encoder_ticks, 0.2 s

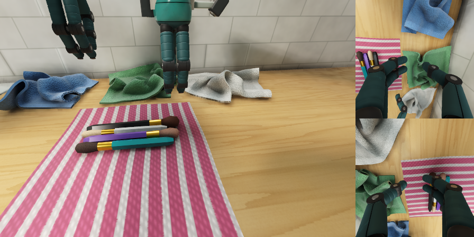R joints 86 38 -66 90 86 -93 -108, 473 -63 952, 0 0 -100, -100 7 0, 32, tips 0 -25 146, 12 24 147, -12 24 147. L joints 103 43 -86 79 -83 79 53, 558 97 1004, 14 0 -99, 99 -6 14, 30, tips 0 24 146, 12 -23 147, -12 -23 147. Torso joints 485. Base. Head -11 35. Camera 195 -17 1059, 80 -16 -57, -19 -98 0
3024,2485,1292,3074,3021,986,824,32,0,-25,146,12,24,147,-12,24,147,3218,2541,1072,2942,1101,2945,2651,30,0,24,146,12,-23,147,-12,-23,147,485,0,0,2048,1922,2445

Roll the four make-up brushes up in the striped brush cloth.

3028,2481,1292,3051,3020,986,806,32,0,-25,145,12,24,146,-12,24,146,3217,2542,1072,2944,1101,2944,2652,30,0,24,146,12,-23,147,-12,-23,147,485,-8,1,2048,1922,2445
